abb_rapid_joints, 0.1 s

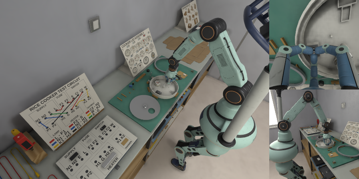R joints 12 34 115 -11 23 -49, 420 -116 37, 1 -10 -99, 68 73 -7, 7, tips 0 -11 132, 10 5 132, -10 6 132. Torso joints 283. Base. Camera 99 831 967, 39 -54 -74, -79 -62 4
MoveAbsJ [11.5,33.7,114.8,-10.5,23.0,-49.0], vmax, fine, tool0;
g_MoveTo 6.8;
Set_thumb [0.0,-11.5,131.8];
Set_index [9.8,4.9,132.4];
Set_middle [-10.4,5.6,132.0];
Set_torso [282.8];
Set_base [0.0,0.0,0.0];

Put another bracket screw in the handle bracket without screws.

MoveAbsJ [11.5,34.0,114.7,-10.6,22.8,-48.8], vmax, fine, tool0;
g_MoveTo 5.3;
Set_thumb [0.0,-11.0,131.4];
Set_index [8.8,4.0,132.2];
Set_middle [-9.5,5.2,131.7];
Set_base [-0.1,-0.1,0.0];
